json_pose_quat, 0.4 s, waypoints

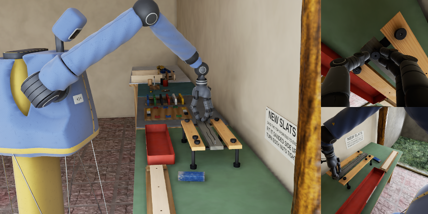R 709 295 142, 0 0 -100, 86 -51 0, 25, tips 0 -25 176, 15 24 178, -15 22 178. Base. Camera 926 -1608 650, -22 95 -23, 97 22 -3
{"arm": {"position": [0.709, 0.295, 0.142], "rotation": [0.001, -0.868, -0.496, 0.000], "gripper": 0.025, "thumb": [0.000, -0.025, 0.176], "index": [0.015, 0.024, 0.178], "middle": [-0.015, 0.022, 0.178]}, "base": [0.000, 0.000, 0.000]}

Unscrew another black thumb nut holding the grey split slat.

{"arm": {"position": [0.713, 0.293, 0.143], "rotation": [0.004, -0.990, -0.139, 0.000], "gripper": 0.028, "thumb": [0.000, -0.026, 0.176], "index": [0.015, 0.025, 0.178], "middle": [-0.015, 0.024, 0.178]}}
